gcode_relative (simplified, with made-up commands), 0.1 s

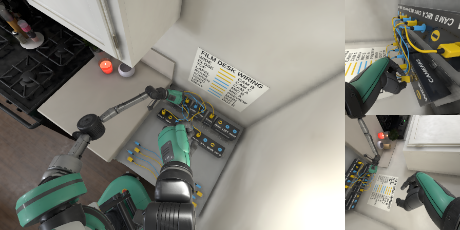R 472 119 598, 74 2 -67, -3 100 0, 16, tips 15 25 124, 15 68 125, 7 44 74, -10 40 66, -21 39 59. L 711 411 93, 69 30 -65, -42 91 -3, 5, tips 10 -33 124, 16 -61 126, 7 -45 63, -10 -43 56, -22 -42 51. Base. Camera 351 68 1028, 25 26 -93, 85 -52 8

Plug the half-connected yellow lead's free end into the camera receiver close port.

T1 G91 G1 X0.0 Y0.0 Z0.0 A0.0 B0.0 C0.0 S15.9
T2 G91 G1 X-0.1 Y-0.4 Z1.7 A0.0 B0.0 C0.0 S0.0
